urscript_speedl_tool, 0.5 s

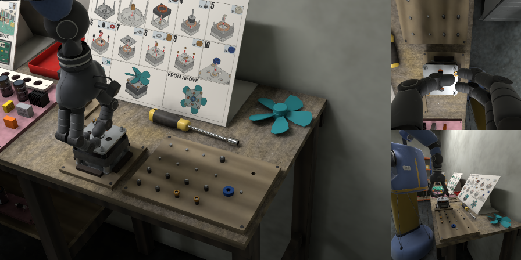R -254 684 861, -1 100 0, -51 -1 -86, 1, tips 0 -13 158, 15 12 161, -15 9 159. Camera 766, -5 62 79, 100 7 0

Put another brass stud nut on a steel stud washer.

speedl(in_tool([0.000, -0.001, 0.007, 0.00, 0.00, 0.00]), a=5)
rq_move(255)
set_thumb([0.000, 0.000, 0.000])
set_index([0.000, 0.000, 0.000])
set_middle([0.000, 0.000, 0.000])
